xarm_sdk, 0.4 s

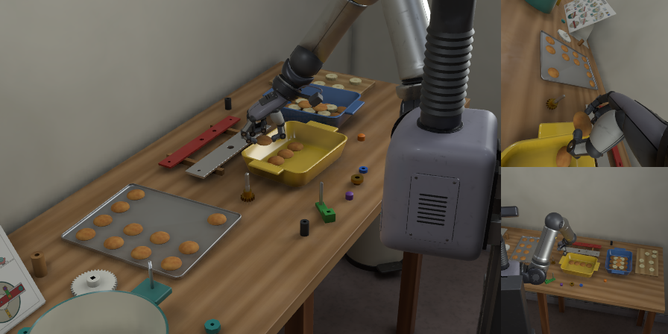R 420 -284 105, 0 0 -100, 88 48 0, 19, tips 13 17 90, 14 60 91, 6 37 56, -8 35 50. Base. Camera 17 1021 822, 27 -83 -49, -95 -30 -3
arm.set_servo_cartesian([419.6, -283.7, 105.2, 179.8, 0.0, 118.4])
arm.set_gripper_position(197)
arm.move_thumb(13.3, 17.2, 90.2)
arm.move_index(13.9, 59.8, 91.0)
arm.move_middle(5.6, 37.2, 56.1)
arm.move_ring(-8.5, 35.4, 50.0)
base.move(0.0, 0.0, 0.0)

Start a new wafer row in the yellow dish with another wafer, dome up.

arm.set_servo_cartesian([392.4, -335.1, 73.7, 179.8, -0.1, 116.4])
arm.set_gripper_position(163)
arm.move_thumb(13.4, 18.4, 90.4)
arm.move_index(13.8, 57.0, 90.2)
arm.move_middle(5.6, 37.3, 56.1)
arm.move_ring(-8.4, 34.6, 50.6)
